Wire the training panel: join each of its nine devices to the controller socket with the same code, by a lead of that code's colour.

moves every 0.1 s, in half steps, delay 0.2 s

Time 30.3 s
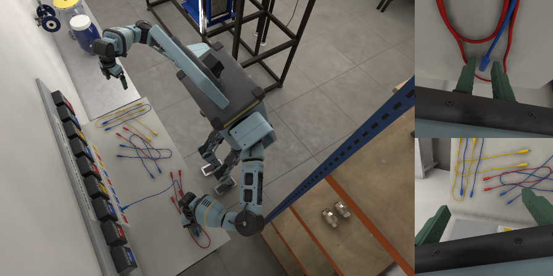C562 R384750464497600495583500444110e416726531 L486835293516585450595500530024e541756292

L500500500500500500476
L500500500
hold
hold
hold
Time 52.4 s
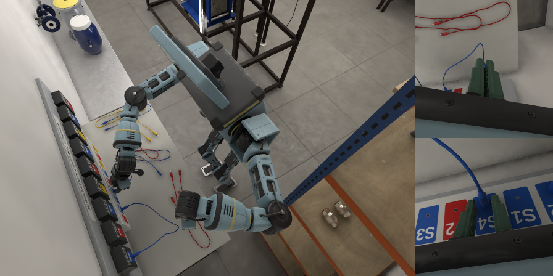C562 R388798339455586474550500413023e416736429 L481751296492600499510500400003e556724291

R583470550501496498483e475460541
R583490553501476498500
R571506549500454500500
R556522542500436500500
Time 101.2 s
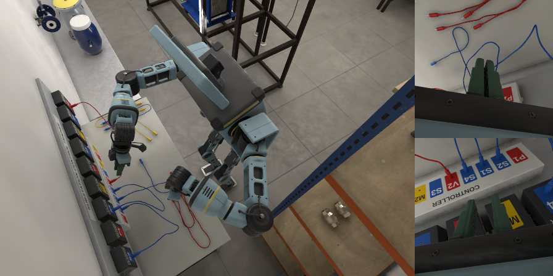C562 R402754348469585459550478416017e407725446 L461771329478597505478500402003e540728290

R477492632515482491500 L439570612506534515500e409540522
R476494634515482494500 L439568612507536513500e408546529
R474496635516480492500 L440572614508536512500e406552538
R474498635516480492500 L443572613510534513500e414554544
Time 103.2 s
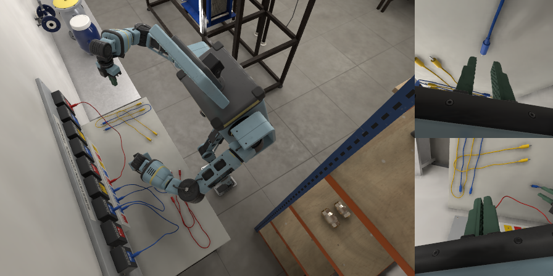C562 R381750463497600493583499445002e414729529 L403826388473587542417500445024e483762326

hold
L499506502
L496516505
L495526509
L494532511500502500500
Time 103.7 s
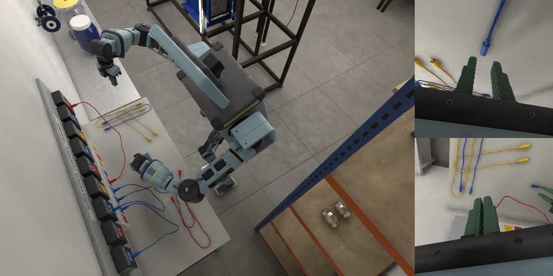C562 R381750463497600493583499444002e414729529 L403826388472587541417500444024e483763326

L495534509
L497532508
L498526503499500502500
L499520502e496504505
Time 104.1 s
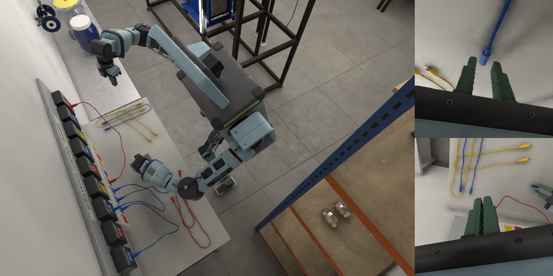C562 R381750463497600493583499444002e414729529 L402833390473587542416500445024e482766329

L500510500
hold
hold
L500502500500500500476
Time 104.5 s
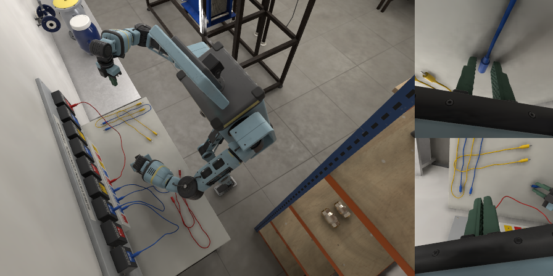C562 R381750463497600493583499444002e414729529 L402836390472587541416499445024e481768331

hold
hold
hold
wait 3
L502502501
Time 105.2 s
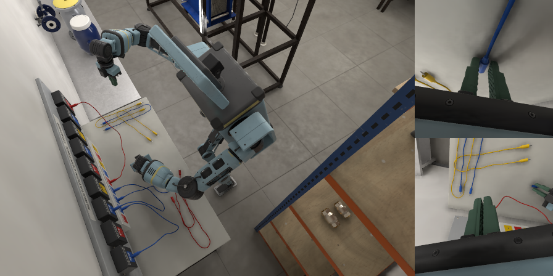C562 R381750463497600493583499444002e414729529 L402836390472587541416499445012e481768331

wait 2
L503488502
L506472505
L521454512
L543448524
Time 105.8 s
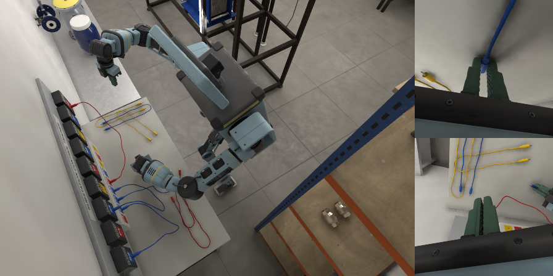C562 R381750463497600493583499444002e414729529 L402836390472587541416499445012e481767330

L566458539
L580470548e514480473
L569462542501490498500
L547440527501478498500
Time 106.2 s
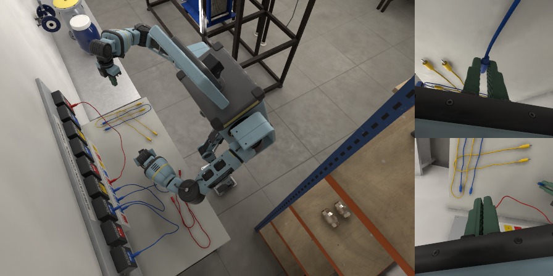C562 R381750463497600493583499444002e414729529 L408827394472587541417499445012e483763324

L514416508501458496500
L488398493502438494500
L467388484508426493500
L456386478511422493500e476448511
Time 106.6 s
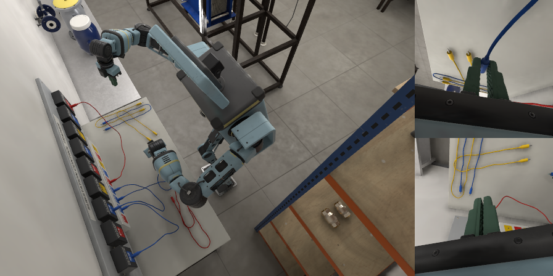C562 R381750463497600493583499444002e414729529 L421814401466587536427500432012e485757320

L451386474512422494500e474442517
L448388472512420497500e473444524
L444390471516420500500e472446532
L442396470516422500500e471446536
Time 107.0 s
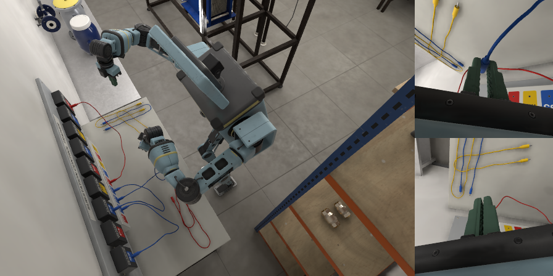C562 R381750463497600493583499444002e414729529 L413790397453586520474508404012e480746322

L436402465513424503500e472446542
L431416461512430504500e472452544
L426448459509454505500e480472535
L422482456506480505500e486492524
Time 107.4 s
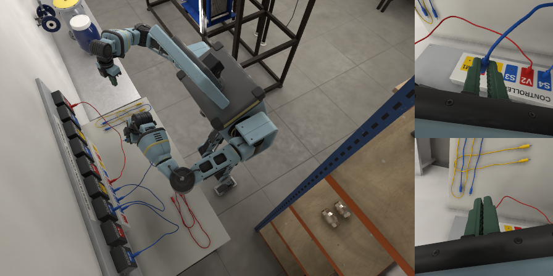C562 R381750463497600493583499444002e414729529 L400767390447585499531519407012e474735330

L425502456502494504500e489502520
L431514458e491506521
L448514472
L467506481
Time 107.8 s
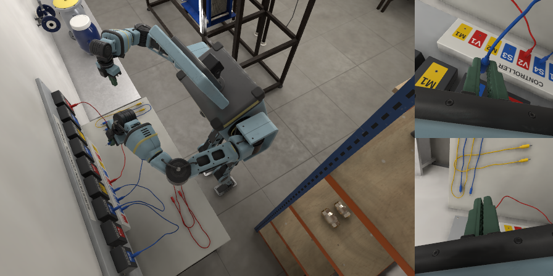C562 R381750463496600493583499444002e414729529 L384760381446584492550524417012e471731336

R500502500 L486506492
L495502496
hold
hold
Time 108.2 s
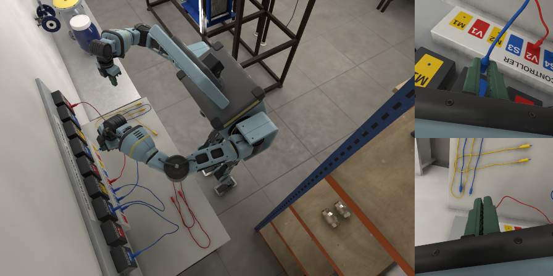C562 R381750463497600493583499444002e414729529 L377762377445583491550524417012e469732339

hold
L495494496
L490486490
L486484486
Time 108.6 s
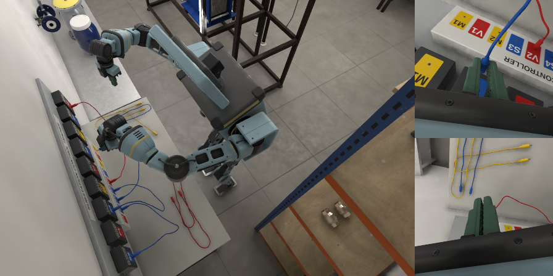C562 R381750463497600493583499444002e414729529 L376762377445583492550524417012e469732339

L483488486
L482492488502500501500
L482496491
L485500490
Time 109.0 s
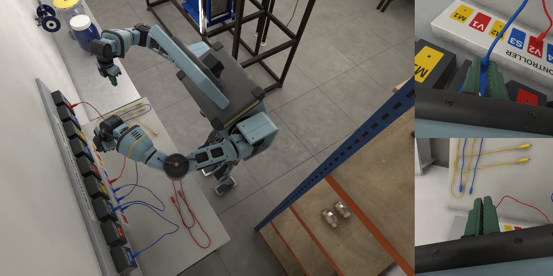C562 R381750463497600493583499444002e414729529 L374759374445583492550524417012e469730341

L486500492
L486500492
L485502490
L485504490
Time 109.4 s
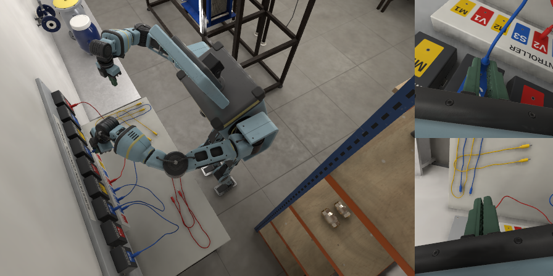C562 R381750463496600493583499444002e414729529 L370758372445583492549525417012e468730343

L485504490
L482504488
L479504488
L485504490
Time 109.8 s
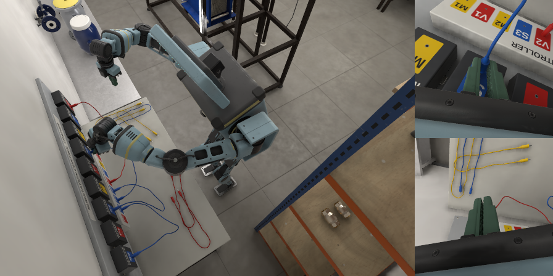C562 R381750463496600493583499444002e414729529 L369758371445583492550525417012e467730345

L485504490
hold
hold
R494516501499500502500 L489504494
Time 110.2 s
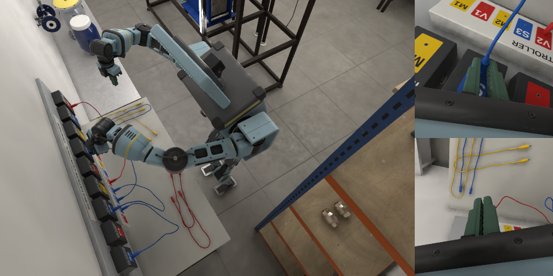C562 R382750463496600493583499444002e414729529 L368758370446584493549525417012e467730347

R496532505496496502500 L497504498499498502512
R499550507493478502500
R503560510492456504500 L499502502
R507562511491438505500 L506492502
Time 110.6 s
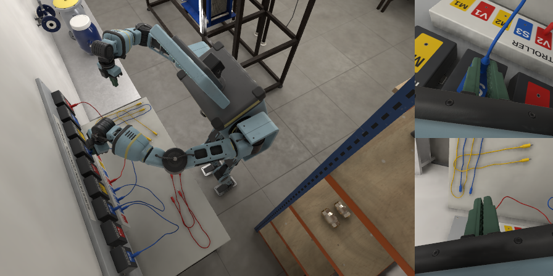C562 R381752463495600492583499445002e415730531 L368758370446584492550525417012e467730346

R507562511489428504500 L513482503
R507562511489422501500 L525470507
R507564511490420500500 L540462514e516478467
R508564512488420498500 L563462524
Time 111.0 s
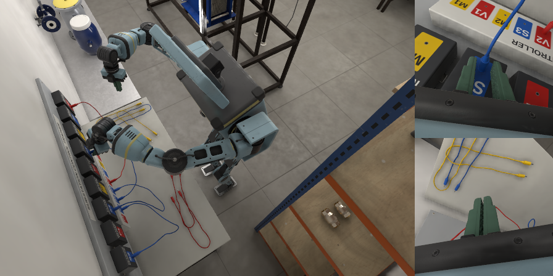C562 R382766465498599483599499484002e421734538 L368757371445583492550525417024e467729345

R510562513490420497500 L584470526500502497483
R509562515491420495500 L598480502501506493500
R510564513491420495500 L607490468502510488500
R510564513492420494500e487510487 L611498440501514486500e563504407
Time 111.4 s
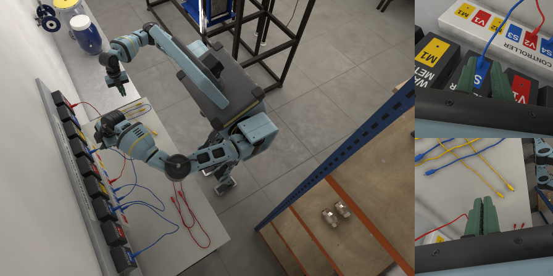C562 R383778467509597478594499535002e424737541 L379750374445583492550525417023e471726336

R510562516493420492500 L614500427500516484500e575502406
R509560517495422491500 L612500420499518482500
R508564519497422490500 L609504418499518482500
R507564521497420490500 L605504412499518482500
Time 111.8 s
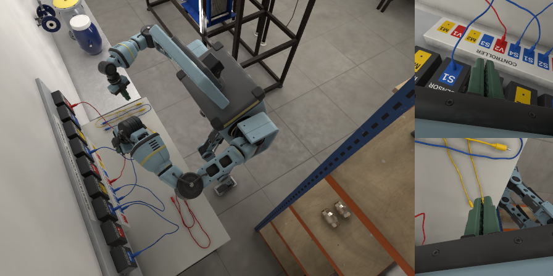C562 R386793471528595483552499585002e421739539 L404748365452588496544520412003e484726317

R507562521497420490500 L605504410499518482500
R505562522500422490500 L606504408496518482500e597506442
R504562521503426490522 L603504408496518482500e598502450
R504566521503444490500e481522467 L602502407496518482500
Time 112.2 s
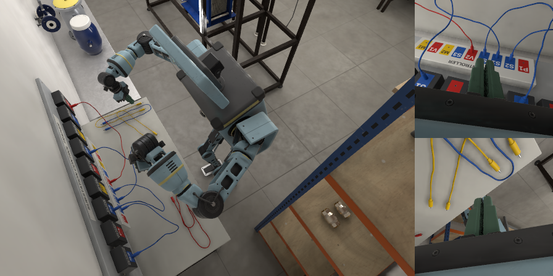C562 R387807475540592501497500600002e416745532 L427749347463593501534515407003e502730302

R505566519503464490500e487520474 L600504406496516482500
R503552515503482492500 L600502403495516483500
R503536510504494495500 L600504403495516483500
R502516504 L599504405495516483500e596488489
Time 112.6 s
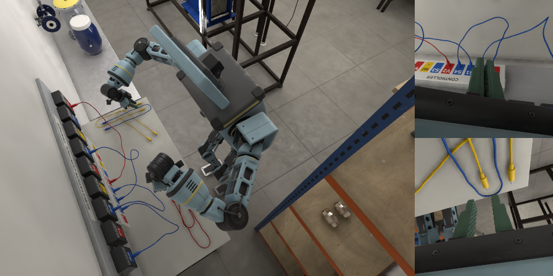C562 R388819479543588520459500591024e412750525 L446749330474596503525509404003e523730292

L593504408495516483500e592488494
L582502419494510485500e572494499
L565504434496506486500
L543500452496502492500
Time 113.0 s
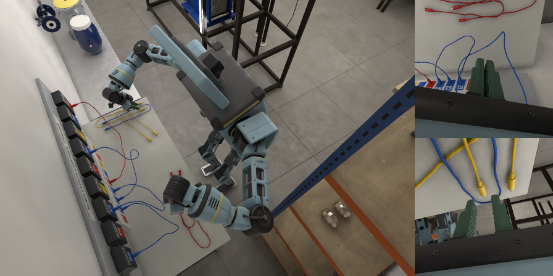C562 R389826481544587523454500589024e412752524 L470750307487599502513503401003e544729289

L526502470498500496500
L514500486
L505500497498500499500
hold
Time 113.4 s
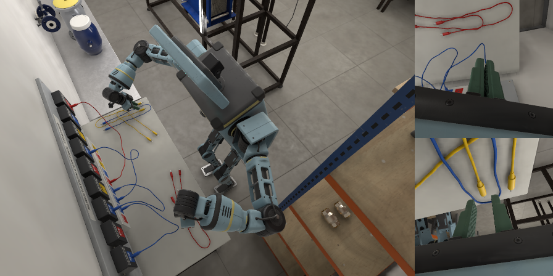C562 R389826481544587523454500589024e412752524 L480751296493600500511501401003e553730290

hold
L497500500
hold
R503504500
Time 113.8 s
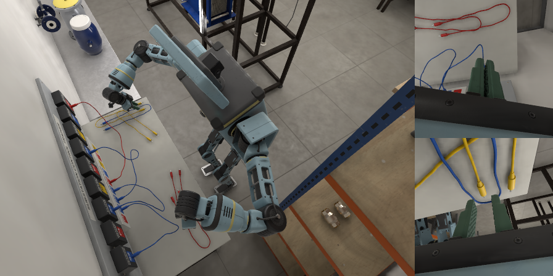C562 R389826481544587523454500589024e412752524 L481751296494600499511500401003e553730290

R506512502
R512520504
R518528506
R519532508
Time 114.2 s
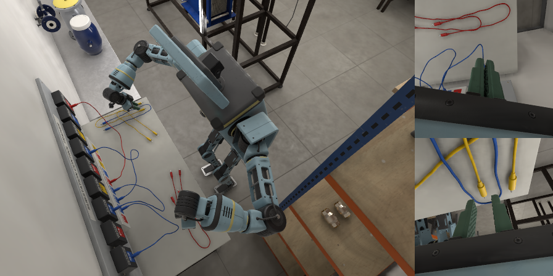C562 R389827481544587523454500589024e412752524 L481751296493600499511500401003e553730290

R515534507
R508530503
R503524500
R500514500
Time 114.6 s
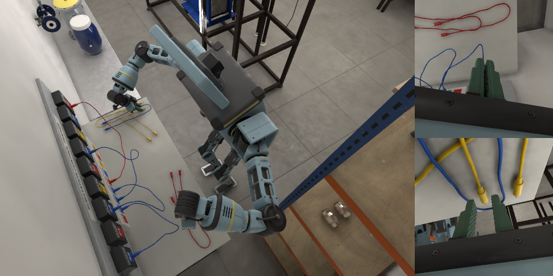C562 R393833482544587523454500589024e413754525 L481751296493600499511500401003e553730290

hold
hold
R500502500500500500476
hold
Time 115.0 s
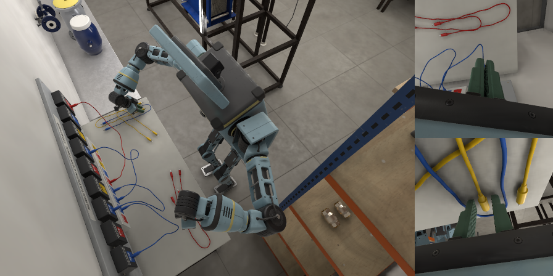C562 R393836482544587523454500589024e413756524 L481751296493600499511500401003e553730290

hold
hold
hold
hold
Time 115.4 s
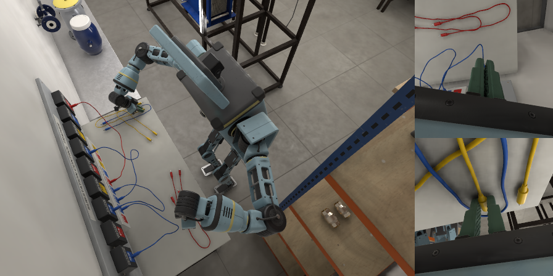C562 R393836482544587523454500589011e413756524 L481751296493600499511500401003e553730290

R500488500
R501468498500502500500
R503438487500512500500
R507412472500528500500
R510398455498552499500e507460523
R513396442498572499500
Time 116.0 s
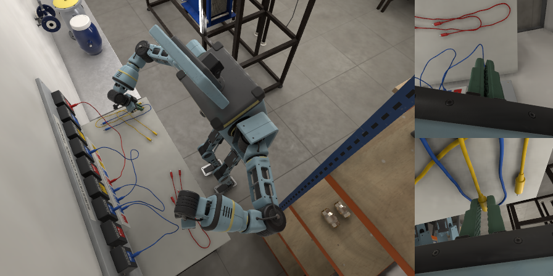C562 R393832482545587522455500589011e414753526 L481751296494600499511500401003e553730290

R513396432500582497500
R514400424500584497500
R513402419498584499500
R513406413498584499500
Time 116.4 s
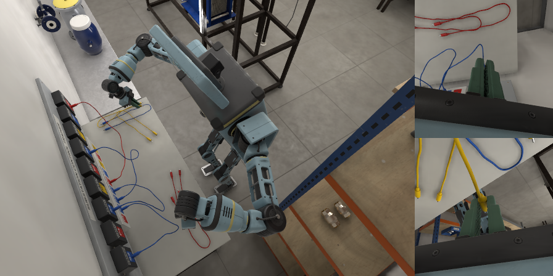C562 R396808469550587498503500600011e415746531 L481751296493600499511500401003e553730290

R512408410500584497500
R510410411500584497500
R508414412498580499500e495476496
R504418414498580499500e490474490
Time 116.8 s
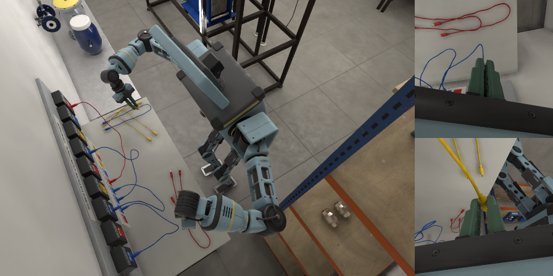C562 R399787451540587469561500579011e417741534 L481751296493600499511500401003e553730290

R502424414498578499500
R499428418498574499500
R498434416498572499500
R490434416498572499500
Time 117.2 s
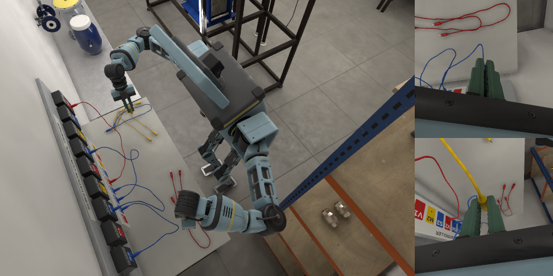C562 R400769433516586452595501533011e415736532 L481750296493600499511500401003e553730290

R487438413498574499500e454462410
R481442405498580499500e455452390
R473452399500582500500e461444369
R462464396500582500500
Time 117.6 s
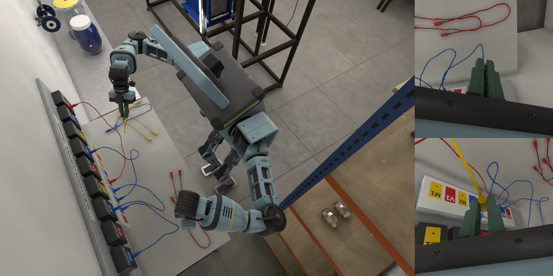C562 R398755415490586450598500480011e406731516 L481751296494600499511500401003e553730290

R459490404500578500500
R463522417500566500500
R469554440499550502500
R476592463497528500500
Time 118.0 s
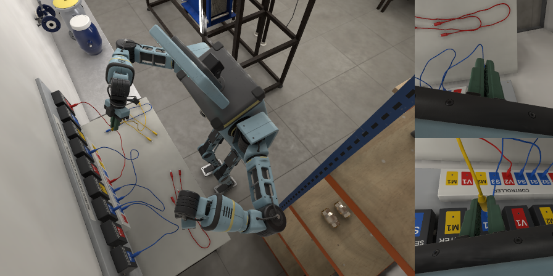C562 R391748393463586465570500429011e400720487 L481751296494600499511500401003e553730290

R482618481e494554485
R486634492e495560496
R488638493501500498500e497566498
R488636493e499568494
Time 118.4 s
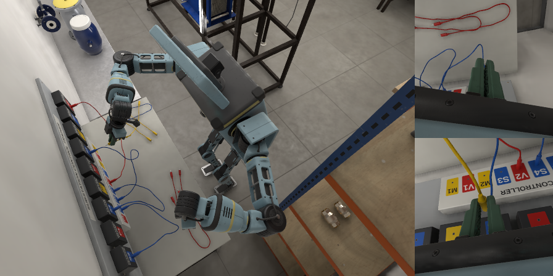C562 R386765383455585473552500414011e399727474 L481751296494600499511500401003e553730290

R483624489e502564491
R476602486e506552487
R470572484e505536484
R470538484e504518485
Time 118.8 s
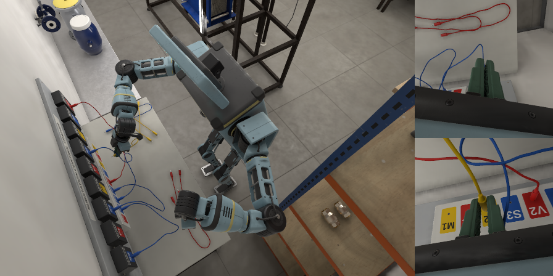C562 R383793381456586474551500414011e399741473 L481751296494600499511500401003e553730290

R477518487
R488500493
hold
R500500500
